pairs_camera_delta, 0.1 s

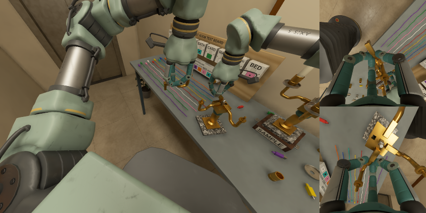R 254 -59 479, 7 64 76, -98 18 -6, 5, tips 0 -19 146, 4 3 145, -6 3 145. L 52 -88 380, -5 61 79, -21 -78 59, 5, tips 0 15 146, 6 -7 143, -4 -6 143. Base. Camera 498, 0 -68 -73

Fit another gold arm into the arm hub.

R: position x=+0 y=+2 z=+3 rotation rx=-0.9 ry=-0.6 rz=+0.5 grip=+6 thumb thumb_x=+0 thumb_y=+19 thumb_z=-10 index index_x=-22 index_y=-14 index_z=-19 middle middle_x=+23 middle_y=-13 middle_z=-19 | L: position x=+0 y=+0 z=+0 rotation rx=+0.0 ry=+0.0 rz=+0.0 grip=+1 thumb thumb_x=+0 thumb_y=-20 thumb_z=-12 index index_x=-18 index_y=+13 index_z=-14 middle middle_x=+16 middle_y=+13 middle_z=-14 | base forward=+0 left=+0 turn_left=+0.0
